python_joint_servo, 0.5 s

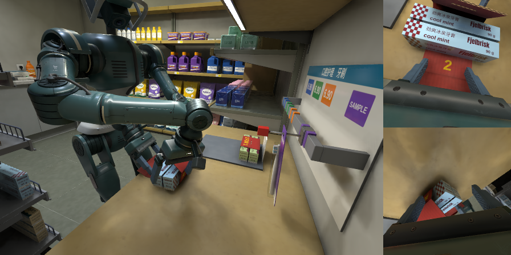R joints 70 33 -77 71 -93 102 -116, 483 -219 66, -36 2 -93, -43 -89 14, 108. L joints 51 -14 -100 87 11 -104 -73, 365 -139 17, 69 9 -72, 13 -99 0, 84. Torso joints 438. Base. Camera 720 -580 372, -42 84 -34, 89 46 4
right.servo_j([1.226, 0.584, -1.349, 1.235, -1.616, 1.784, -2.027])
right.gripper.move(0.108)
left.servo_j([0.895, -0.239, -1.738, 1.510, 0.191, -1.813, -1.281])
left.gripper.move(0.084)
torso.move(0.438)
base.move(0.000, 0.000, 0.000)

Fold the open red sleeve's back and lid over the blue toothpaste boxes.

right.servo_j([1.215, 0.583, -1.348, 1.226, -1.656, 1.714, -2.039])
left.servo_j([0.890, -0.234, -1.738, 1.501, 0.200, -1.792, -1.285])
